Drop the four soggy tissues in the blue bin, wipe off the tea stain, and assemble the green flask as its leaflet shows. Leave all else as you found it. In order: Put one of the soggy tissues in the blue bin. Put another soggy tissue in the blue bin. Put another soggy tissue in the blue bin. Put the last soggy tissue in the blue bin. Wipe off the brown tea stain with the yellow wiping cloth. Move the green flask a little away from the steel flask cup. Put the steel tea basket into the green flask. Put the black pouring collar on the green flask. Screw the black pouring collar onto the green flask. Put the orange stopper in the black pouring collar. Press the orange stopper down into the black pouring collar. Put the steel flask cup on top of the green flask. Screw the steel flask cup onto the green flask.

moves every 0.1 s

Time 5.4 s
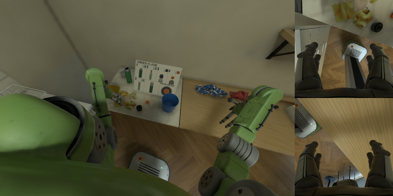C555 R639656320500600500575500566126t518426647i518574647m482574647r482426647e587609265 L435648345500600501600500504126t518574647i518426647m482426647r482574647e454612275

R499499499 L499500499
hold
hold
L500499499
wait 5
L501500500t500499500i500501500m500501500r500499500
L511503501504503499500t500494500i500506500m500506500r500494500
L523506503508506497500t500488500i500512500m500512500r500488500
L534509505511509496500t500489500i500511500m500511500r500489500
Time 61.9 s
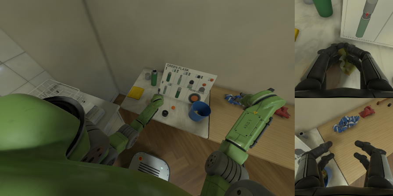C555 R651627330556571543560500420056t518464647i518536646m482535646r482465646e568610248 L527694390515571569598500479000t518506648i518494649m482484646r482515646e473635284

Lt500476485i500535477m500530485r500469484
L499497499t500467477i500545462m500540473r500460472
L499485499t500467477i500546462r500464474
L502472498
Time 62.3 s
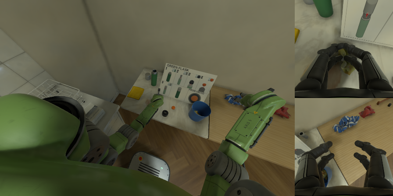C555 R651627330556571543560500420056t518464647i518536646m482535646r482465646e568610248 L527692389515571569598500479000t518504646i518495648m482492643r482507643e473635284

L509462495501502500500
L518460489500504500500
L531465482500507500500
L540471477500509500500
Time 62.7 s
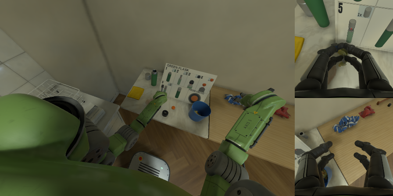C555 R651627330556571543560500420056t518464647i518536646m482535646r482465646e568610248 L534677385519571568596500473000t518504646i518495648m482492643r482507643e474632282

L545477475500510500500
L546478474500511500500
L547480473499511500500
L546479474500511500500
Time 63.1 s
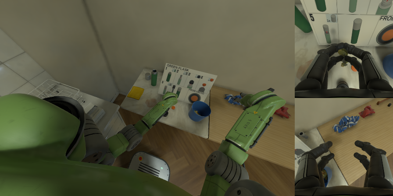C555 R651627330556571543560500420056t518464647i518536646m482535646r482465646e568610248 L554668374529571565591500459000t518504646i518495648m482492643r482507643e479630281

L546480474500511499500
L546480474500511499500
L546480473499510500500
L546480473499510500500
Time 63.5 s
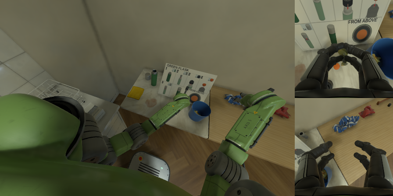C555 R651627330556571543560500420056t518464647i518536646m482535646r482465646e568610248 L573660363538571560584500446000t518504646i518495648m482492643r482507643e487626282

L546480473500511499500
L545480474500511500500
L545479474500511500500m500535476
L544483475500511499500
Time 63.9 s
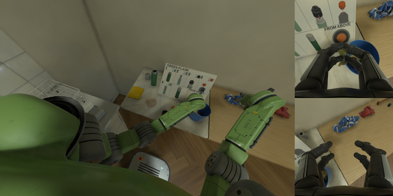C555 R651627330556571543560500420056t518464647i518536646m482535646r482465646e568610248 L593652352546571554576501434000t518504646i518495648m482492643r482507643e497620283

L538494477500510499500
L529505482499507499500
L516516490499504500500
L505518496
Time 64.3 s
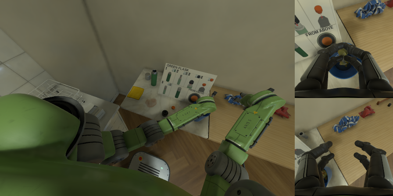C555 R650627330556571543560500420056t518464647i518536646m482535646r482465646e568610248 L606654345551571548568500427000t518504646i518495648m482492643r482507643e504617283

L499512499
hold
hold
hold
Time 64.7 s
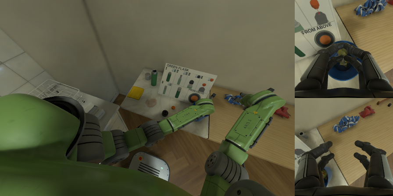C555 R650627330556571543560500420056t518464647i518536646m482535646r482465646e568610248 L607657345552571548568500427000t518504646i518495648m482492643r482507643e504618283

hold
hold
hold
hold
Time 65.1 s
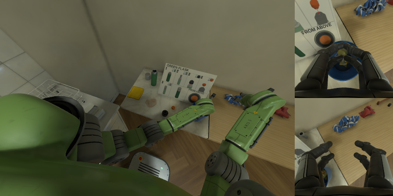C555 R651627330556571543560500420056t518464647i518536646m482535646r482465646e568610248 L606657345552571548568500427000t518504646i518495648m482492643r482507643e504618283

hold
hold
hold
hold
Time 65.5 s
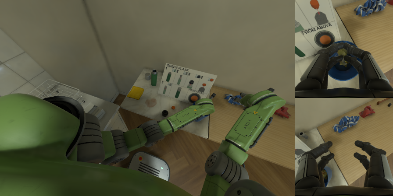C555 R651627330556571543560500420056t518464647i518536646m482535646r482465646e568610248 L606657345552571548568500427000t518504646i518495648m482492643r482507643e504618283

hold
hold
hold
L498498500t500475483i500538471m500528482r500471481
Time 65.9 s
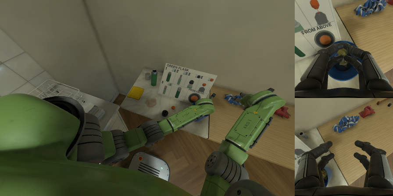C555 R651627330556571543560500420056t518464647i518536646m482535646r482465646e568610248 L606657345552571548568500427000t518504646i518495648m482492643r482507643e504618283

Lt500498495i500511490m500506496r500494495
Lt500521500i500482499m500483503r500517503
Lt500523501i500474500m500476504r500524503
Lt500521502i500475502m500476504r500525504
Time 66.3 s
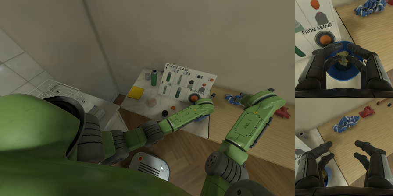C555 R651627330556571543560500420056t518464647i518536646m482535646r482465646e568610248 L606657345552571548568500427022t518521646i518483646m482480645r482519645e504618283

Lm500488501r500513501
Lt500504500r500504500
L499498499
Lm500501500
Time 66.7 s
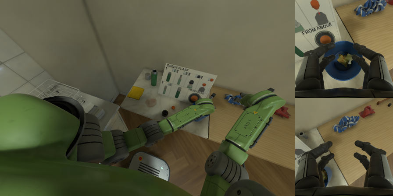C555 R651627330556571543560500420056t518464647i518536646m482535646r482465646e568610248 L606657345552571548568500427045t518531647i518470647m482468646r482532647e504618283

L499496499
L499494499
L498491499
L498490500
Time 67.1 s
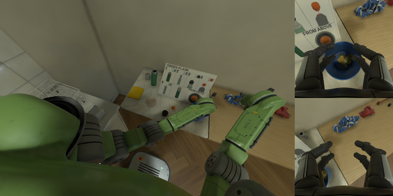C555 R651627330556571543560500420056t518464647i518536646m482535646r482465646e568610248 L606655345552571548568500427045t518531647i518469646m482469646r482532647e504618283

L499490500
L499492500
hold
hold
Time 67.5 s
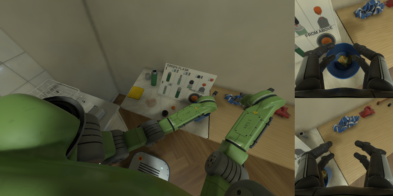C555 R651627330556571543560500420056t518464647i518536646m482535646r482465646e568610248 L606652345552571548568500427045t518531647i518469646m482469646r482532647e504617283

hold
L488501504500499499500
L477504509500497499500
L463508515500496500500
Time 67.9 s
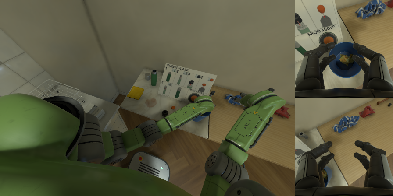C555 R650627330556571543560500420056t518464647i518536646m482535646r482465646e568610248 L602653347551571549569499428045t518531647i518469646m482469646r482532647e500618283

L455509520501494500500
L449511522501494500500
L448510523500493500500e471515498
L448511523500493501500e473514497
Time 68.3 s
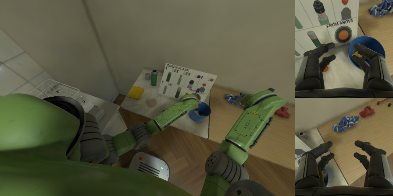C555 R651627330556571543561500420056t518464647i518536646m482535646r482465646e568610248 L583657356547570553575499434045t518531647i518469646m482469646r482531647e489624282

L449511523500493501500e475512497
L449511523500493500500
L448511523500493500500
L448511523500493500500
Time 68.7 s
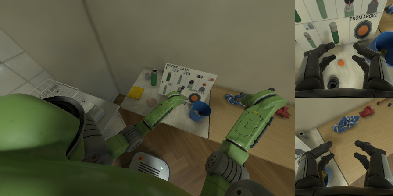C555 R651627330556571543561500420056t518464647i518536646m482535646r482465646e568610248 L562661366542571557581499441045t518531647i518469646m482469646r482531647e478628280

L448510523501493500500
L449510523501493500500
L449511523500493501500
L449511523500493501500
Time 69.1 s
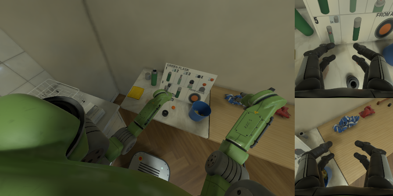C555 R651627330556571543561500420056t518464647i518536646m482535646r482465646e569610248 L541665376536571561586499449045t518531647i518469646m482469646r482531647e470631278

L449511523500493500500
L448511523501492500500
L448511522501492500500
L449511522500493501500
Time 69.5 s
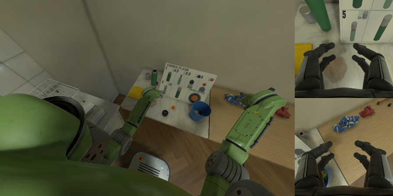C555 R651627330556571543561500420056t518464647i518536646m482535646r482465646e569610248 L519670386530570564591499458045t518531647i518469646m482469646r482531647e465632277

L449510522500493501500
L449510523500493500500
L449510523501493500500
L449511523501493501500
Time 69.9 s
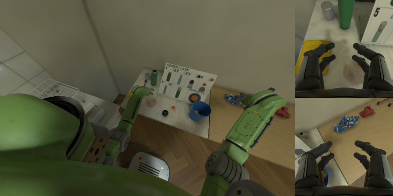C555 R651627330556571543561500420056t518464647i518536646m482535646r482465646e569610248 L498675396524571566594499467045t518531647i518469646m482469646r482531647e463633280

L449511522500493501500
L451510521500493500500
L455509520500493500500
L465506515500495500500
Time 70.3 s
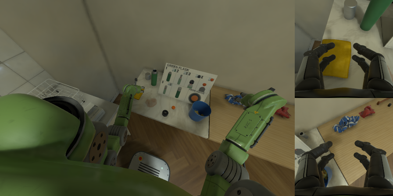C555 R651627330556571543561500420056t518464647i518536646m482535646r482465646e569610248 L478680405518571568597499476045t518531647i518469646m482469646r482531647e460633285

L475504510501497501500
L487502505501498501500
hold
hold
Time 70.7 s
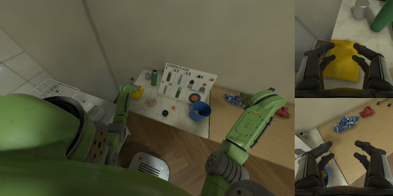C555 R651627330556571543560500420056t518464647i518536646m482535646r482465646e569610248 L471681408515571569598500479045t518531647i518469646m482469646r482531647e459633288

hold
hold
hold
L501499499
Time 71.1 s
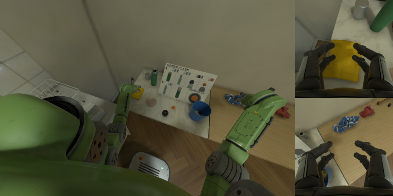C555 R651627330556571543560500420056t518464647i518536646m482535646r482465646e569610248 L471681408515571569598500479045t518531647i518469646m482469646r482531647e459633288

hold
hold
hold
L501510500
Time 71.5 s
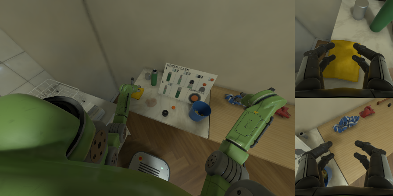C555 R651627330556571543560500420056t518464647i518536646m482535646r482465646e569610248 L472681408515571569598500479045t518531647i518469646m482469646r482531647e459633288

L502520502
L502523502
L501519501
L500517499
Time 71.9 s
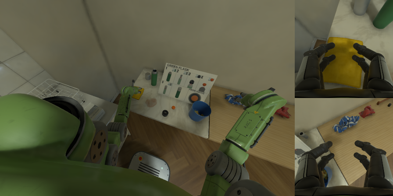C555 R651627330556571543560500420056t518464647i518536646m482535646r482465646e569610248 L473689409515571569598500479045t518531647i518469646m482469646r482531647e459634289

L501515497
L508510489
L516505479
L525504468
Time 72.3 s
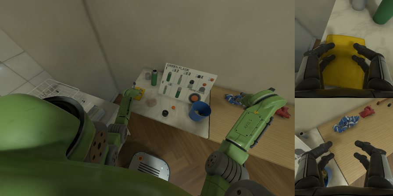C555 R651627330556571543560500420056t518464647i518536646m482535646r482465646e569610248 L476693406515570570598500479045t518531647i518469646m482469646r482530646e460635286

L533504463
L541504466
L547504473r500501501
L551504481r500502501
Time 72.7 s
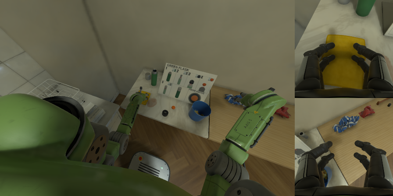C555 R651627330556571543560500420056t518464647i518536646m482535646r482465646e569610249 L492693394515570570598501479045t518531647i518469646m482468646r482529646e462636277

L547504484
L525504474r500503501
L501504460r500504501
L495504450
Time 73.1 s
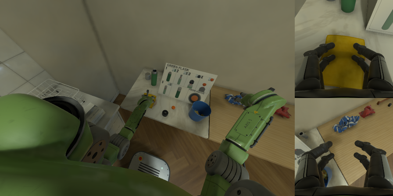C555 R651627330556571543560500420056t518464647i518536646m482535646r482465646e568610248 L503693383515570570598500479045t518531647i518469646m482469646r482530647e461637270

L502504452
L516504481
L524504515
L520504539
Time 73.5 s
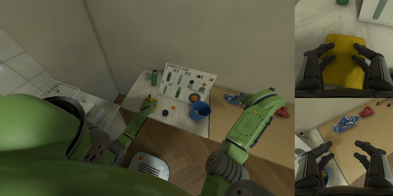C555 R651626331556571543560500420056t518464647i518536646m482535646r482465646e569610250 L509693377515570570598500479045t518531647i518469646m482469646r482531647e461637268

L506504543
L489504516m500500501
L479504482
L483504457
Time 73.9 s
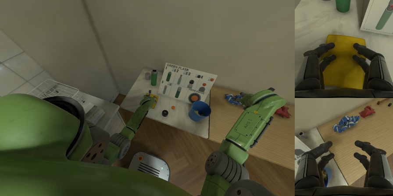C555 R651627330556571543560500420056t518464647i518536646m482535646r482465646e568610248 L507693382515570569598500479045t518531647i518469646m482471646r482533647e462636270

L496504453m500498501
L513504479m500498501r500499501
L525504511m500498500
L521504537
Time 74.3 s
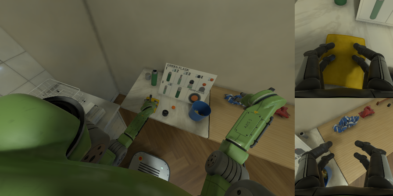C555 R651626331556571543560500420056t518464647i518536646m482535646r482465646e569610250 L511693376515570570598500479045t518531647i518469646m482469647r482531647e461637268

L508504543r500501500
L489504518
L478504484
L482504458
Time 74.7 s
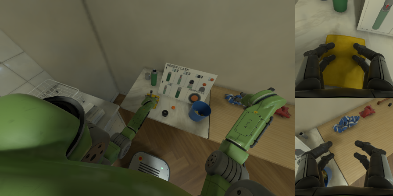C555 R651627330556571543561500420056t518464647i518536646m482535646r482465646e568610248 L509693382515570569598500479045t518531647i518469646m482470646r482532647e462636271

L495504453
L513504479
L524504512
L521504537r500501500
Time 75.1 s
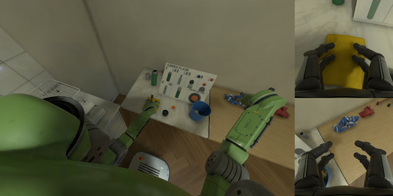C555 R651626331556571543560500420056t518464647i518536646m482535646r482465646e569610250 L514693375515570570598500479045t518531647i518469646m482468647r482530647e462637269

L508504542
L489504518
L477504484
L482504458m500499501
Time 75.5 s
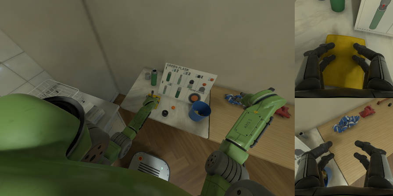C555 R651627330556571543560500420056t518464647i518536646m482535646r482465646e568610248 L512693381515570569598500479045t518531647i518469646m482470646r482532646e463636271

L495504453
L513504479
L524504513
L520504537
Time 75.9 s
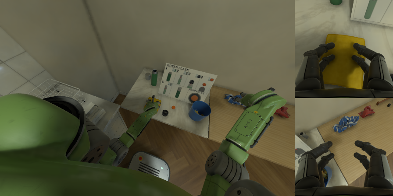C555 R651626331556571543560500420056t518464647i518536646m482535646r482465646e569610250 L516693375515570570598500479045t518531647i518469646m482468647r482530646e463637270

L506504542r500502501
L489504516
L478504483
L482504458
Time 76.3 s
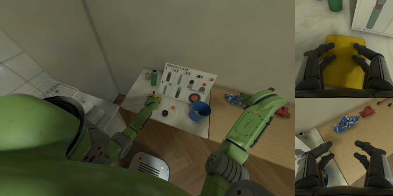C555 R651627330556571543560500420056t518464647i518536646m482535646r482465646e568610248 L514693380515570569598500479045t518531647i518469646m482470647r482532647e464636272

L496504454m500498500
L514504481
L524504514
L517504538r500501500
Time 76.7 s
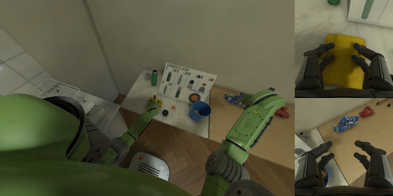C555 R651626331556571543560500420056t518464647i518536646m482535646r482465646e569610250 L519693374515570570598500479045t518531647i518469646m482468647r482531647e464637271

L502504541
L487504514
L479504480
L484504458
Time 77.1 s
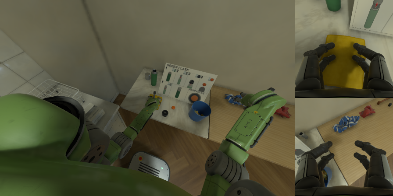C555 R651627330556571543560500420056t518464647i518536646m482535646r482465646e568610248 L516693379515570569598500479045t518531647i518469646m482470646r482532647e464636272

L492504457
L485504485
L471504517
L462504535
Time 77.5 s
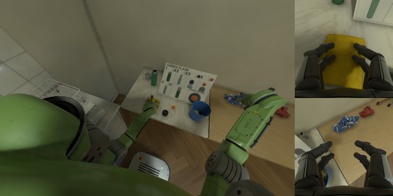C555 R651626330556571543560500420056t518464647i518536646m482535646r482465646e569610250 L510693374515570570598500479045t518531647i518469646m482470646r482532647e460637267

L459504538r500499500
L458504537
L458504536m500497501r500498500
L458504536
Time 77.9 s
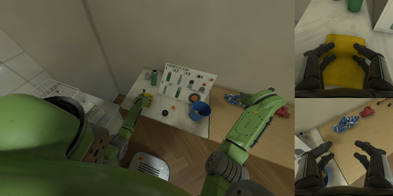C555 R651627330556571543561500420056t518464647i518536646m482535646r482465646e569610249 L494693390516570569598500478045t518531647i518469646m482471646r482532646e461636274

L458504536
L459504535m500496501r500498500
L462504534m500496502
L469504526m500495502
